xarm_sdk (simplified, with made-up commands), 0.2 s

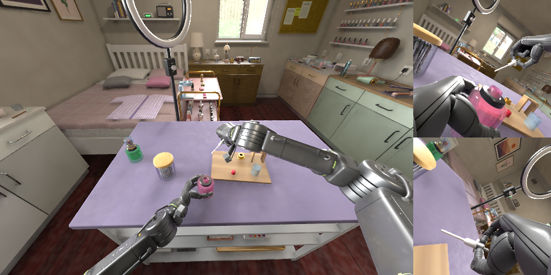R 590 -68 162, 45 -12 -88, 74 61 29, 3, tips 15 27 90, 15 48 92, 5 38 53, -8 36 47, -18 35 43. L 460 1 47, 34 -91 -22, -94 -33 -10, 56, tips 13 -5 104, 17 -74 105, 4 -74 105, -11 -74 102, -23 -71 91. Base. Camera 160 3 521, 78 0 -62, 0 -100 0
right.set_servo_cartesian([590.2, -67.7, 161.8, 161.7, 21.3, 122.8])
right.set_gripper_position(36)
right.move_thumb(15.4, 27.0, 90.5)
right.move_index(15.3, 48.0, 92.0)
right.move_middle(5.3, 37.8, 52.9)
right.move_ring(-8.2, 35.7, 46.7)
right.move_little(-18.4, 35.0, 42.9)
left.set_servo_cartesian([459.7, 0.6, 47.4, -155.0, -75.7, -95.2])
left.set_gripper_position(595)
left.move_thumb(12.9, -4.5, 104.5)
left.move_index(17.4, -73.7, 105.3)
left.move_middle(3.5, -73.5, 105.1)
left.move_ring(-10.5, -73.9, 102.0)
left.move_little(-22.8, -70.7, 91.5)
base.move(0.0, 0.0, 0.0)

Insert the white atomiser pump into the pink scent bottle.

right.set_servo_cartesian([563.4, -52.7, 171.6, 161.5, 31.2, 128.5])
right.set_gripper_position(0)
right.move_thumb(16.4, 38.0, 85.5)
right.move_index(17.6, 36.5, 85.6)
right.move_middle(5.4, 37.1, 53.5)
right.move_ring(-8.3, 35.1, 47.2)
right.move_little(-17.9, 34.2, 43.0)
left.set_servo_cartesian([459.4, 0.7, 47.8, -155.0, -75.7, -95.2])
left.set_gripper_position(438)
left.move_thumb(14.6, -40.6, 97.5)
left.move_index(17.2, -55.1, 104.1)
left.move_middle(3.8, -64.0, 103.9)
left.move_ring(-10.2, -69.1, 102.0)
left.move_little(-22.8, -68.2, 92.6)
base.move(0.2, 0.1, 0.0)
